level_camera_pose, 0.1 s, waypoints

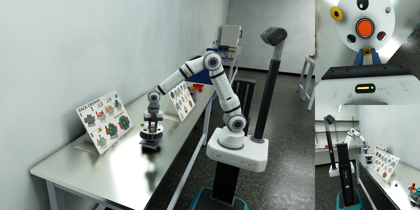R -3 643 1218, 0 100 0, 99 0 13, 24. Base. Camera 763, 1 36 93, 100 -4 0
R499661554500600500599500513024 B500500500

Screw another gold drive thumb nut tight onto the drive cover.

R500661555499600500571501430000
